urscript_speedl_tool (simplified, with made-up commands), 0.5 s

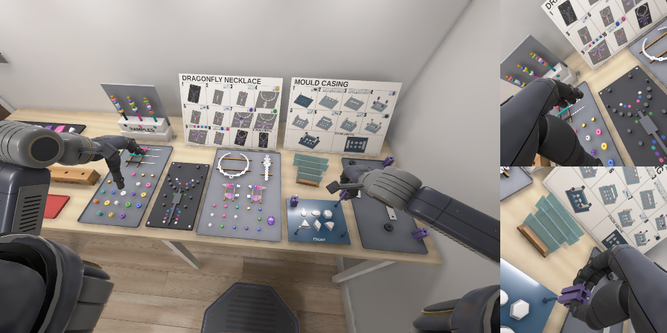R 307 535 311, 16 99 0, 7 -1 100, 17, tips 15 30 124, 24 61 126, 6 62 126, -10 43 55, -22 42 51. L -333 433 328, 0 100 0, -9 0 -100, 96, tips 15 12 123, 21 -106 124, 4 -106 125, -13 -107 122, -28 -104 102. Base. Camera 663, 0 80 61, 100 0 0

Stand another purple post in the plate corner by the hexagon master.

right: speedl(in_tool([0.012, 0.005, 0.073, 0.00, 0.02, -0.02]), a=5)
right: rq_move(249)
right: set_thumb([0.000, 0.000, 0.000])
right: set_index([0.000, 0.000, 0.000])
right: set_middle([0.000, 0.000, 0.000])
right: set_ring([0.000, 0.000, 0.000])
right: set_little([0.000, 0.000, 0.000])
left: speedl(in_tool([0.000, 0.000, 0.000, 0.00, 0.00, 0.00]), a=5)
left: rq_move(0)
left: set_thumb([0.000, 0.000, 0.000])
left: set_index([0.000, 0.000, 0.000])
left: set_middle([0.000, 0.000, 0.000])
left: set_ring([0.000, 0.000, 0.000])
left: set_little([0.000, 0.000, 0.000])
set_base([0.000, 0.000, 0.000])
